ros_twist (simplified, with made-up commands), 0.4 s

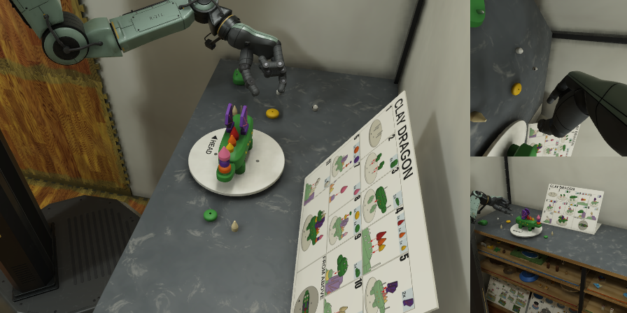R 622 -192 106, -12 -83 -54, 99 -14 0, 27, tips 19 24 149, 19 88 150, 8 52 89, -13 48 80. Base. Camera 251 -992 715, 24 68 -69, 94 -34 -1

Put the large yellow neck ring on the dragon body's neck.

twist: {linear: {x: 0.056, y: 0.046, z: -0.114}, angular: {x: -0.02, y: -0.01, z: 0.09}}
gripper: {position: 0.027}
thumb: {thumb_x: 0.000, thumb_y: 0.000, thumb_z: 0.000}
index: {index_x: 0.000, index_y: 0.000, index_z: 0.000}
middle: {middle_x: 0.000, middle_y: 0.000, middle_z: 0.000}
ring: {ring_x: 0.000, ring_y: 0.000, ring_z: 0.000}
cmd_vel: {linear: {x: 0.000, y: 0.000}, angular: {z: 0.000}}
